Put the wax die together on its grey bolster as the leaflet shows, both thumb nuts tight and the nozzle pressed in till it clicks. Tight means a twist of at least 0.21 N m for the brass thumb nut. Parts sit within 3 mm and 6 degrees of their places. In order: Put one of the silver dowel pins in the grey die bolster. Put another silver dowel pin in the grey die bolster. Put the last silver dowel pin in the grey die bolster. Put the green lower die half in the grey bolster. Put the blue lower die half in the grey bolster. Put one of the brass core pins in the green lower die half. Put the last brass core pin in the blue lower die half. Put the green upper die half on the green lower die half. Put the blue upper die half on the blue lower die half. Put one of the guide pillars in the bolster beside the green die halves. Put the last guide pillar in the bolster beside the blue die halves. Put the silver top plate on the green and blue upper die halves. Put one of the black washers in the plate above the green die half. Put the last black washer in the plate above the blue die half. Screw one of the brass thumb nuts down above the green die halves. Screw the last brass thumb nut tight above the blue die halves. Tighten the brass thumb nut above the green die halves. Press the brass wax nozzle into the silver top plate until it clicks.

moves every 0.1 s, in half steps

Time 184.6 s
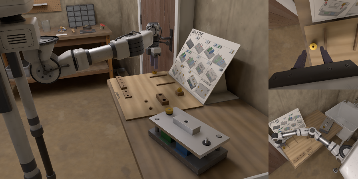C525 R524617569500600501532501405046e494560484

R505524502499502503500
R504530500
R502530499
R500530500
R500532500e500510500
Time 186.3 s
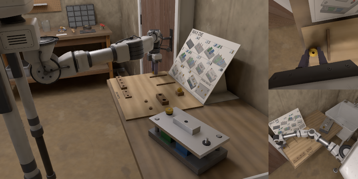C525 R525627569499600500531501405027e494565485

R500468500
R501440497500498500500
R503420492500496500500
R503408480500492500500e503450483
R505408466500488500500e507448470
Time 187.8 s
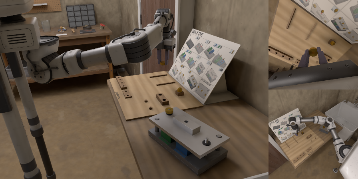C525 R532594514500600501588500453027e498550434

R516500382498452501500e479514398
R516500382499452503500e474512405
R518502381498454501500e469510408
R518500381500454500500e467516414
R516498382500452500500e461514414
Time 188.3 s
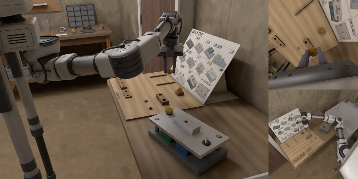C525 R535594483500600501600500494027e491553409

R516500382500452500500e455498420
R516500382498452501500e448484424
R518500381498452501500e449490432
R516500382500452500500e452506437
R518500381500454500500e456514444
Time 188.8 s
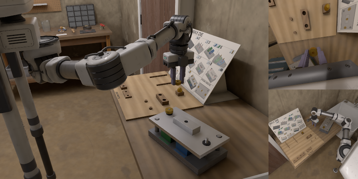C525 R539594452500600501593500536027e478553390

R516500382500452500500e453508448
R516500382500452500500e450486454
R516498382499452498500e452486459
R518498381499452498500e460496466
R518500381500452500500e468508472
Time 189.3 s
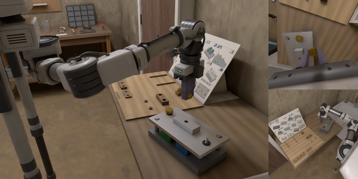C525 R542594421500600501570499572027e466553379

R516502382498452501500e469510475
R516500382499452498500e473512478
R517500384499452498500e477510482
R517500384499454498500e485506488
R515500393498456501500e488498495
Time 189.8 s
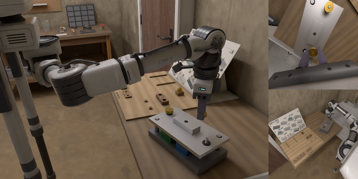C525 R546594391501600501535499594027e460555374

R511500416498466501500
R508498444499478498500
R504498473499488498500
hold
hold
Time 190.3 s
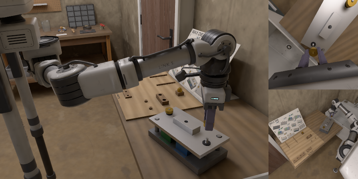C525 R547594380501600501521499598027e459555374

hold
R500518500500490500500e495504496
R500536500500478500500e499514494
R500546500500472500500e499520494
R500544500500474500500
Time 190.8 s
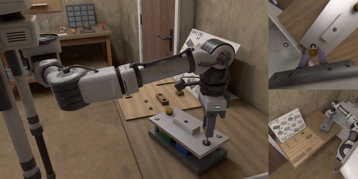C525 R547601381500600501506499600027e459557373

R499534498500484500500
R500522500
R500510500
hold
R500500500
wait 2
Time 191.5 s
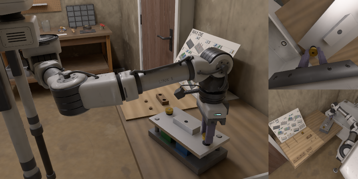C525 R547606380500600501501499600027e458561372

R500508500
R500516500
R500514500
hold
hold
R501504502500548500500e500498500
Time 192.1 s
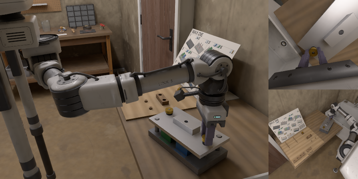C525 R547607380500600501501499600027e458562372

R501504502500598500500
R500504500500624500500e497498499
R500504500500626500500
R500504500500628500500e497498499
R500504500500628500500
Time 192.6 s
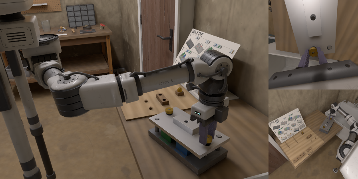C525 R547607380501600501585499553027e458561372

R500504500500628500500e497498499
R500504500500626500500
R497506499500626500500e499498498
R497506499500628500500
R497506499500628500500e495494498
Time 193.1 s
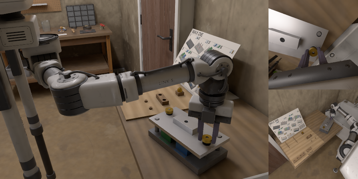C525 R547607380501600501585500447027e458561372

R497504499500626500500
R497506499500626500500e495496498
R496504500501628502500
R496506500501628502500e495498498
R496504500501626502500
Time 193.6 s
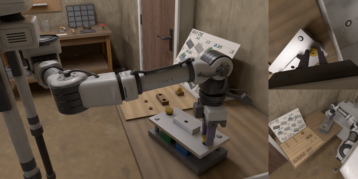C525 R547607380501600500489500401027e458559372

R496506500503626501500e496498497
R496506502503628501500
R496506502501628502500e500496500
R496504502501626502500
R496504502502626499500e496496497
